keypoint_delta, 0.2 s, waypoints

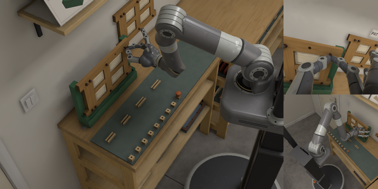R -119 1240 1410, -77 13 62, 60 -19 78, 0, tips 0 -11 175, 30 117 163, 0 8 177, -30 117 163. Base. Camera 1505, -4 75 66, 100 5 0

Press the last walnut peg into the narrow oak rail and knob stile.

R491500506t500504498i500494504m500493498r500495504
